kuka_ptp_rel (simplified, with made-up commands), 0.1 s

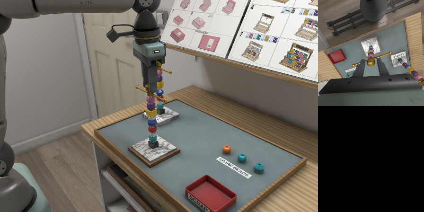R joints -4 9 -36 86 5 87 163, 441 -205 240, 0 0 -100, 26 96 0, 36. Torso joints 376. Camera 30 -779 525, 54 71 -44, 78 -62 -4

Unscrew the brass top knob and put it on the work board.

PTP_REL {A1 0.00, A2 0.00, A3 0.06, A4 0.00, A5 -0.03, A6 0.00, A7 0.06}
